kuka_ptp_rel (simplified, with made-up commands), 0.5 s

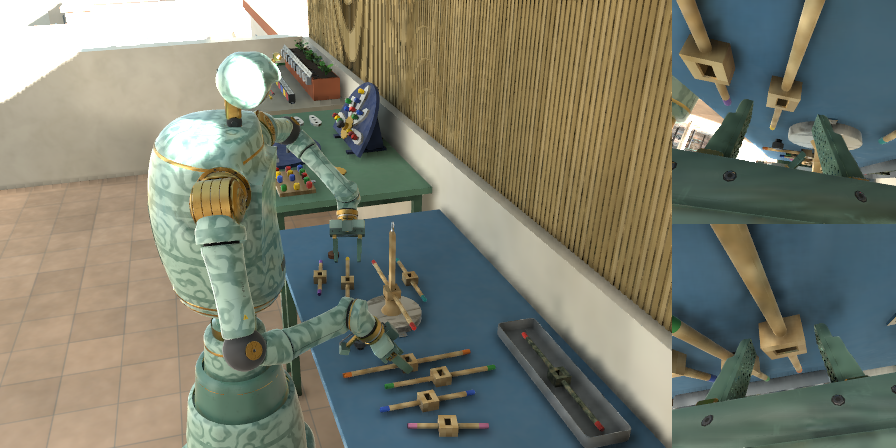R joints 12 28 -40 102 24 -63 48, 459 -153 27, 60 18 -78, -29 96 0, 60. L joints 31 76 -69 105 126 -48 -78, 309 298 70, 1 -63 -77, 100 1 0, 60. Torso joints 362. Base. Camera 376 -1483 1058, -5 90 -44, 100 4 -3

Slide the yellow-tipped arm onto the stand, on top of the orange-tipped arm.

R: PTP_REL {A1 0.76, A2 -0.70, A3 -0.29, A4 -1.86, A5 -0.26, A6 1.01, A7 -0.57}
R: GRIP(47.0)
L: PTP_REL {A1 0.02, A2 -0.05, A3 0.01, A4 -0.07, A5 0.02, A6 -0.06, A7 0.01}
